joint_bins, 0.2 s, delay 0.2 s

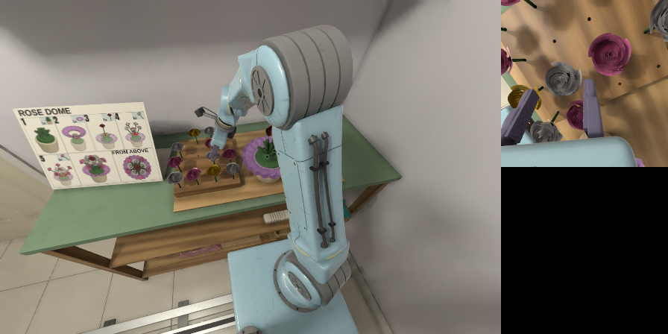R joints -25 20 -14 110 27 52 79, 517 191 921, 13 42 -90, 95 -30 -1, 60. Torso joints 387. Camera 15 168 1369, 62 -13 -77, -21 -98 0

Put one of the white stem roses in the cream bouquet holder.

128 128 128 128 128 128 128 213 128
